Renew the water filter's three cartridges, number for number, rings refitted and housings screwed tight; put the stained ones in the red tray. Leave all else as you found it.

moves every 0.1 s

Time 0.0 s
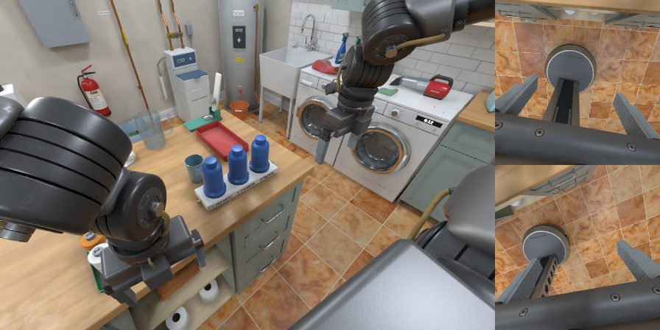C542 R559588360500600500585500552110e604493324 L468600287500600500585500552110e414500274 E469542

hold
E510502
E535507
E569513
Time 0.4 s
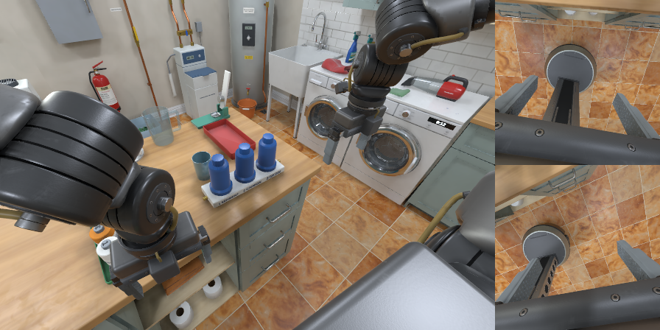C543 R568588356500600500589500546110e610493317 L472600290500600500589500546110e418500280 E473543

E599519
E614522
E608521
E582515
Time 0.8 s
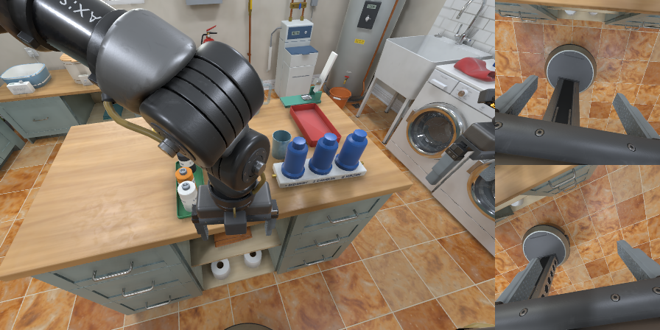C547 R616586317500600500600500503110e637491263 L500598298500600500600500503110e447499313 E498548

hold
hold
hold
hold
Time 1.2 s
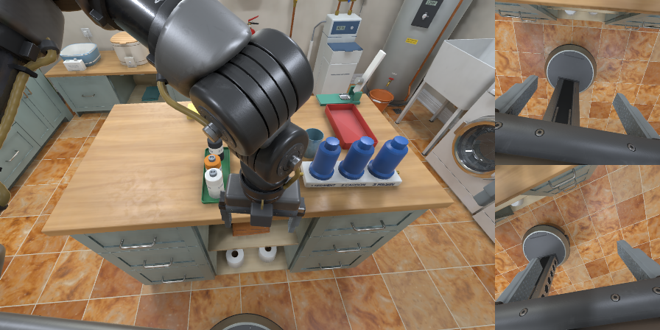C549 R625586303500600500600500492110e639491247 L508598298500600500600500492110e457498319 E505549

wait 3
B500500498
B500500493
B500500485
B500500475
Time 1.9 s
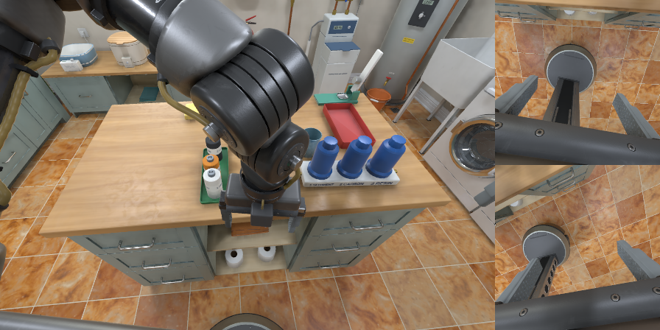C549 R625586303500600500600500492110e640491247 L508598298500600500600500492110e457498319 E505549

R501500499 B500500466
R501500498 B500500457
B500500450
L501500499 B500500444
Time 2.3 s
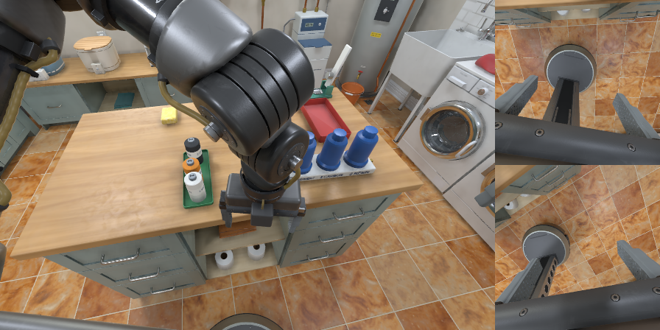C549 R625586303500600500600500492110e639491247 L508598298500600500600500492110e457498319 E505549

R500500499 B500500437
B500500431
R501500499 B500500425
B500500422
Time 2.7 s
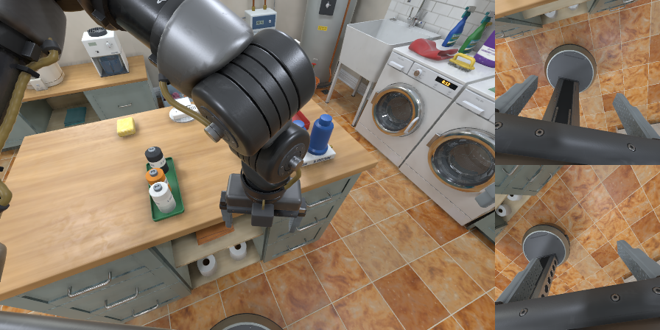C549 R625586303500600500600500492110e640491247 L508598298500600500600500492110e457498319 E505549

B500500417
B500500415
B500500413
R499499499 B500500413
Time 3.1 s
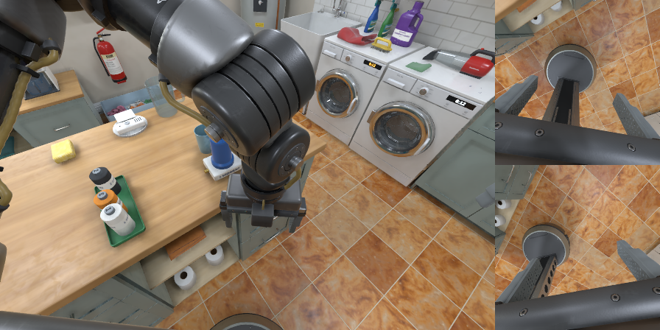C549 R625586303500600500600500492110e640491247 L508598298500600500600500492110e457498319 E505549

B500500413
B500500415
B500500416
B500500421
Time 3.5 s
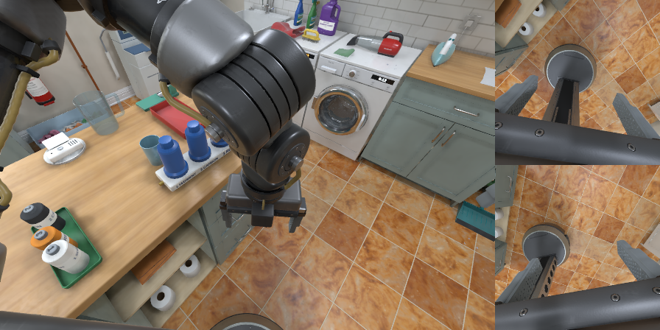C549 R625586303500600500600500492110e640491246 L508598298500600500600500492110e457498319 E505549

B500500426
B500500430
B500500435
B500500441
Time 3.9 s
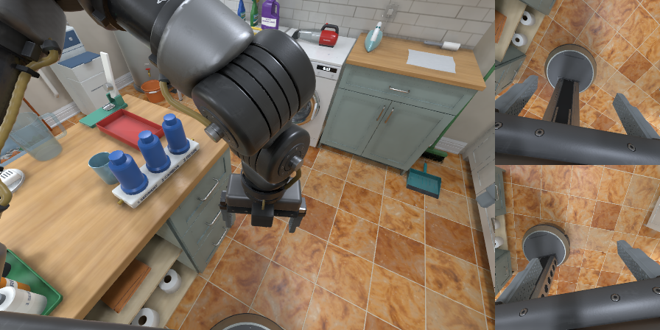C549 R625586303500600500600500492110e640491247 L508598298500600500600500492110e457498319 E505549

R499500501 B500500448
B500500457
B500500465
B500500473
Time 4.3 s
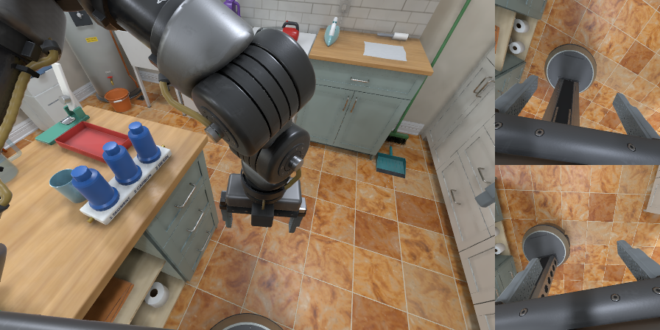C548 R625586303500600500600500492110e639491247 L508598298500600500600500492110e457498319 E505549

R498499501 B500500483
L498500500 B500500491
B503500498
R499500501 B510500500
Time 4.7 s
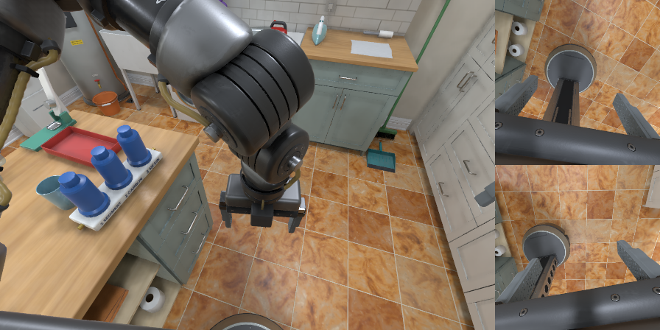C548 R625586303500600500600500492110e639491247 L508598298500600500600500492110e457498319 E505549

B520500501
B530500500
B540500500
B548500500
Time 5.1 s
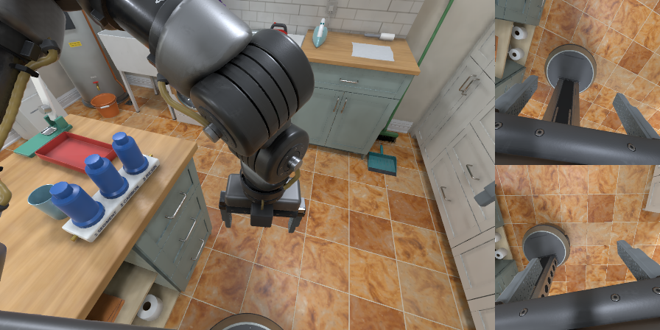C548 R625586304500600500600500492110e640491248 L508598299500600501600500492110e457498320 E505549

B555500500
B561500500
B566500500
B570500500
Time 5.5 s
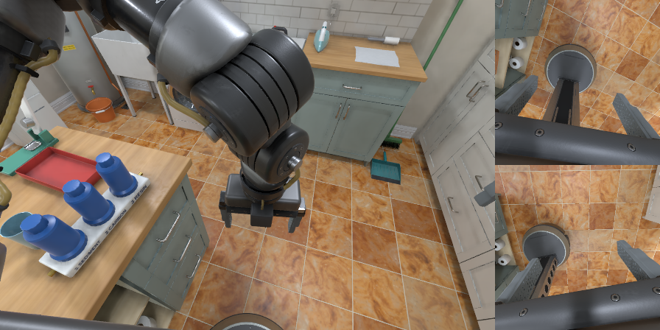C548 R625586304500600500600500492110e640491248 L508598299500600500600500492110e457498320 E505549

B572500500
B573500500
B572500499
B569500499
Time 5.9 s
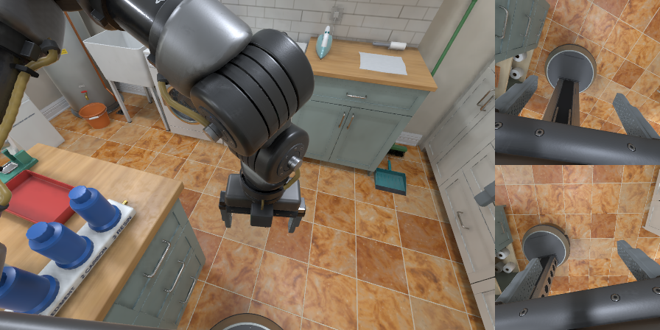C549 R625586303500600500600500492110e639491247 L508598298500600500600500492110e457498318 E505549

B566500500
B561500500
B555500500
B549500500
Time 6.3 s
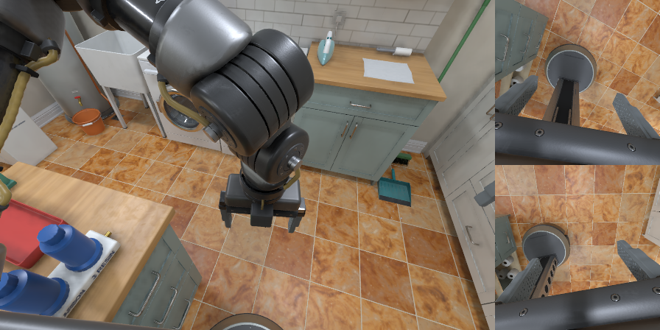C549 R625586303500600500600500492110e639491247 L508598298500600500600500492110e457498318 E505549

L500499499 B540500500
B530500499
B521500500
B511500500
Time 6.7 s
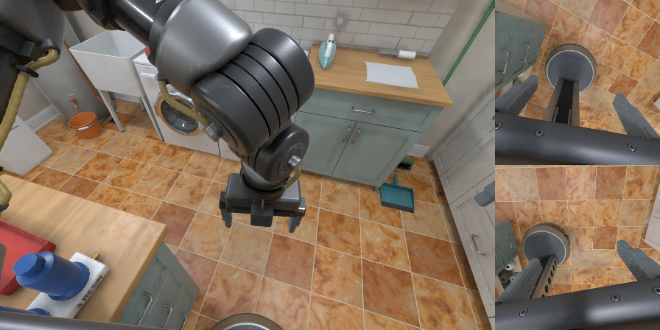C549 R625586303500600500600500492110e639491246 L508598298500600500600500492110e457498318 E505549

B503500502
B499500507
B500500515
B500500522
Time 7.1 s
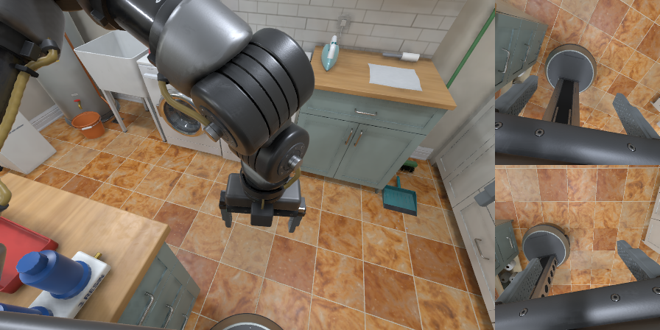C548 R625586304500600500600500492110e639491248 L508598299500600500600500492110e457498320 E505549

B500500529
R498500503 L498501502 B500500537
B500500544
B500500550
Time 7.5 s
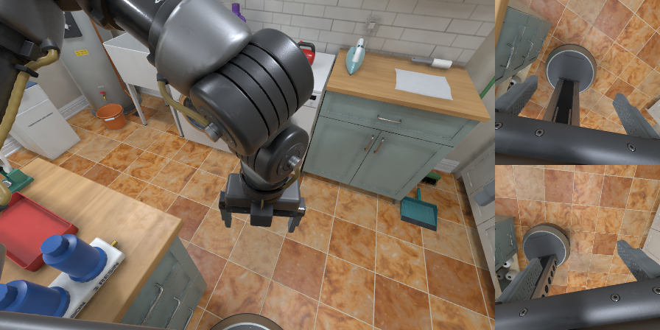C549 R625586304500600500600500492110e639491247 L508598298500600500600500492110e456498319 E505549

B500500555
B500500561
B500500566
R499500501 B500500572
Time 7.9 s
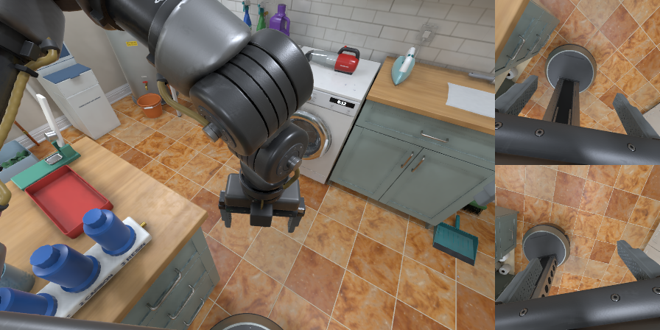C548 R625586304500600500600500492110e639491248 L508598298500600500600500492110e457498319 E505549

B500500575
B500500579
B500500583
B500500585
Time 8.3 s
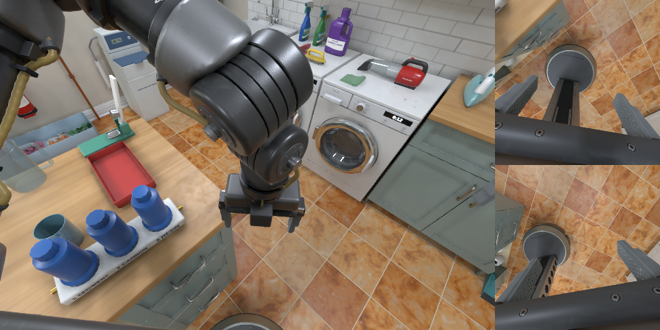C549 R624586304500600500600500492110e639491248 L508598298500600500600500492110e457498319 E505549

L499500500 B500500586
R500500500 B500500589
B500500588
B500500588
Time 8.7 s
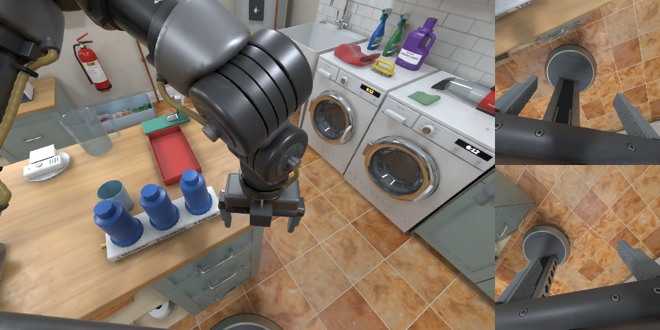C549 R624586304500600500600500492110e639491248 L508598298500600500600500492110e457498319 E505549

B500500587
B500500586
B500500584
B500500583
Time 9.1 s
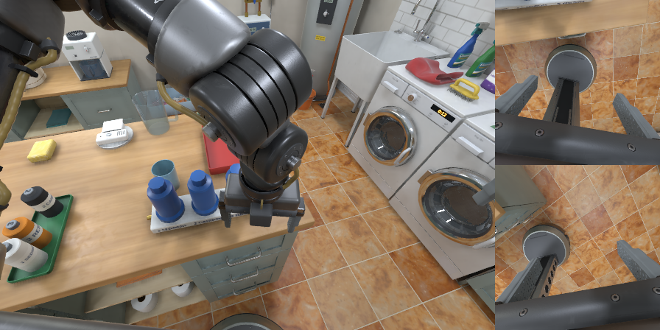C549 R624586304500600500600500492110e639491248 L508598298500600500600500492110e457498319 E505549

B500500578
B500500574
B500500571
B500500565
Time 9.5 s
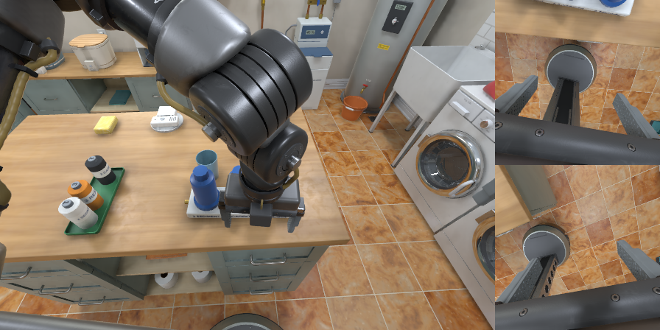C549 R624586304500600500600500492110e639491248 L508598298500600500600500492110e457498319 E505549

B500500560
B500500554
B500500548
R501500499 B500500541
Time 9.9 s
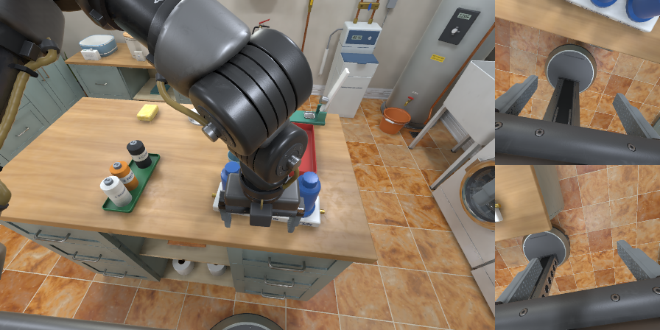C549 R625586304500600500600500492110e639491248 L508598298500600500600500492110e457498319 E505549

R501500498 B500500535
L501499499 B500500528
B500500520
B500500512
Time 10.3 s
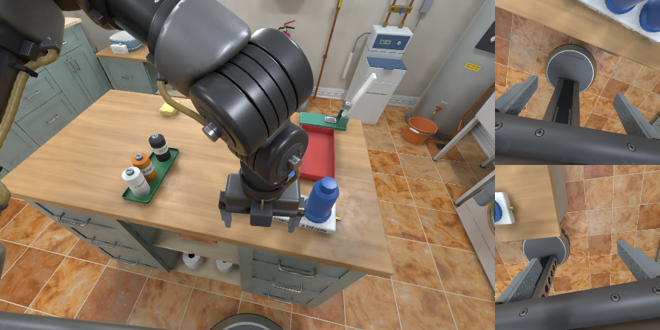C549 R625586304500600500600500492110e639491247 L508598298500600500600500492110e457498319 E505549

R501500499 L501500500
hold
hold
hold
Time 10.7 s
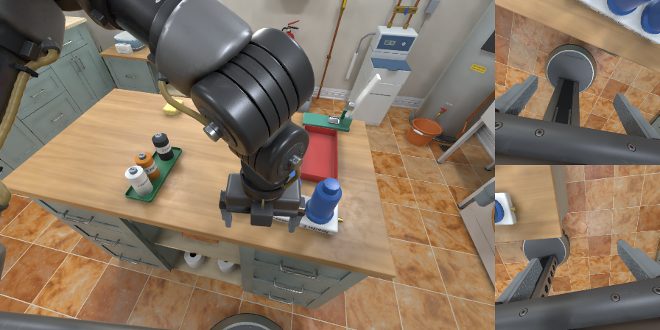C549 R625586304500600500600500492110e639491247 L508598299500600500600500492110e457498319 E505549

hold
hold
hold
R500500499
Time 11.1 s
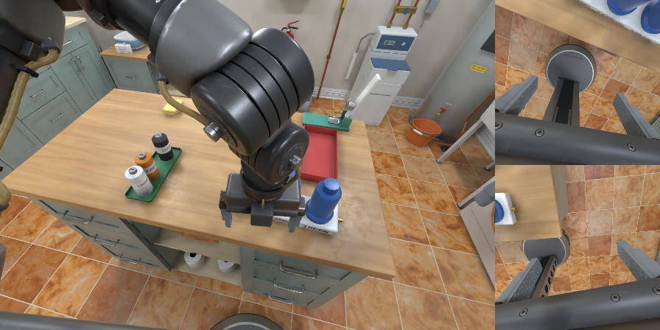C549 R625586304500600500600500492110e639491247 L508598298500600500600500492110e457498319 E505549

R501500498501501502500
R501501496501502503500
R501501495502502505500
R501502494502503506500e508507485
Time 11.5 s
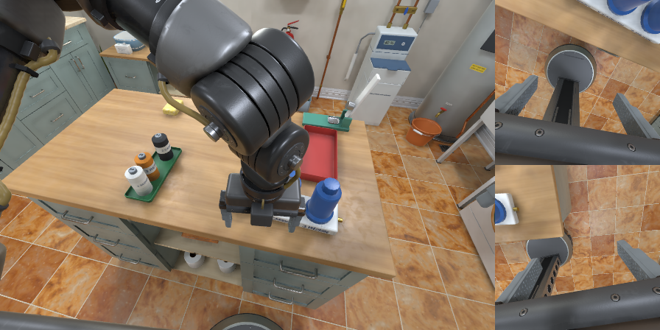C549 R625586302497600501599504490110e642493244 L508598298500600500600500492110e457498319 E505549

R500503493502503508500e510510481
R499503492503504510500e511513479
R497504492503503511500e515519476
R495505493504503513500e516522475
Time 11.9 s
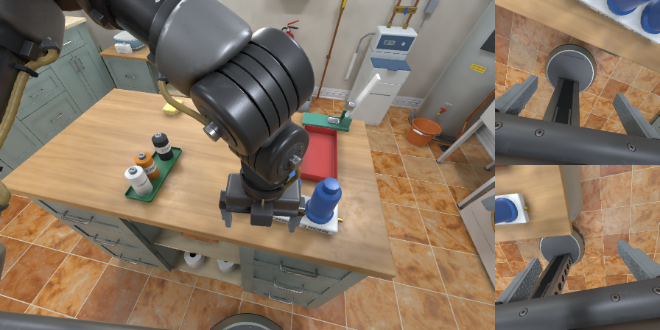C549 R625587300484599505598516486110e646498236 L508598298500600500600500492110e457498319 E505549

R492507494504503514500e517527476
R489508495505502516500e518531474
R484509496506501518500e517536477
R480509499506499519500e517539480
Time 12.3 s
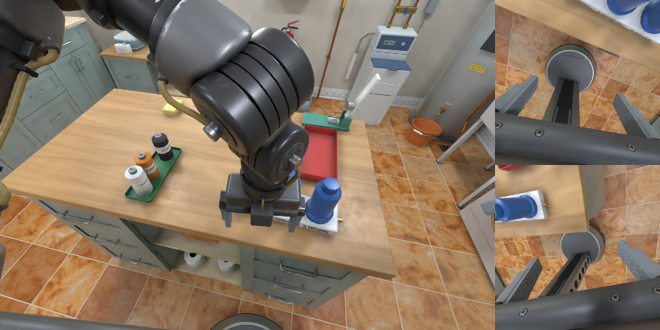C549 R621590298465593512592537485110e653509227 L508598299500600500600500492110e457498319 E505549

R475508501506498520500e516543486
R471507504507496521500e516548489
R466505507507495522500e515550494
R461503509507492522500e513551503
